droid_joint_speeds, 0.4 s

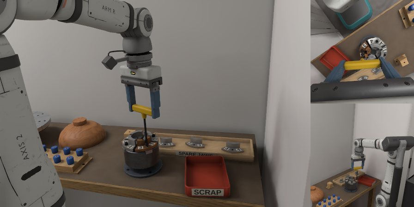R joints 11 -9 113 0 76 -164, 394 -63 202, 0 0 -100, 44 90 0, 81. Torso joints 396. Camera -198 -310 438, 89 32 -32, 31 -95 -8

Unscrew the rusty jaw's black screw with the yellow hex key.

[0.00, -0.01, -0.04, 0.00, 0.05, -0.02, 0.35, 0.000]
